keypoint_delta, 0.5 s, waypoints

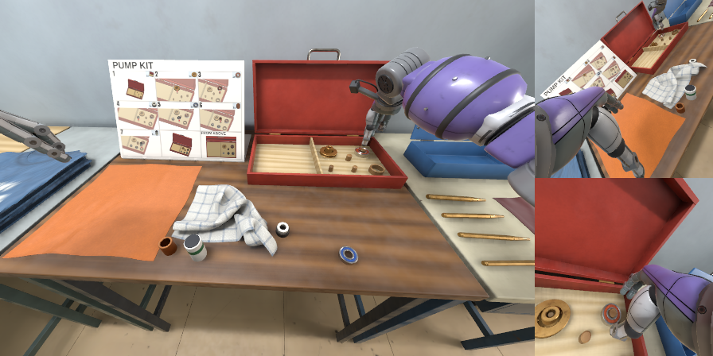R 317 275 510, 0 100 0, 54 0 84, 57, tips 15 11 124, 24 82 125, 6 83 125, -10 41 66. L -356 159 185, 0 100 0, -47 0 -89, 96, tips 15 12 123, 21 -106 124, 4 -106 125, -13 -107 122. Base. Head 3 41. Camera 1153, 0 66 75, 100 0 0

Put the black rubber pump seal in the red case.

R433465430509499498488499500t500500500i500500500m500500500r500500500 L500500500
